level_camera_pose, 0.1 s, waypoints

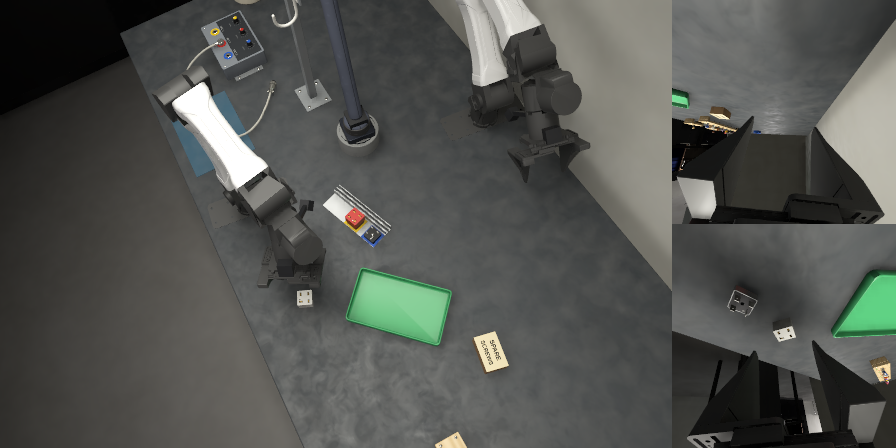R -188 1043 361, 1 89 -45, 100 -3 -4, 70. L 320 1007 552, 21 71 -67, 97 -9 21, 75. Camera 1117, -10 91 41, 99 11 0
R453761340501589455600497496070 L580752388521571433597491521075

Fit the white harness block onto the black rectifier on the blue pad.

R454761340504587451600497503070
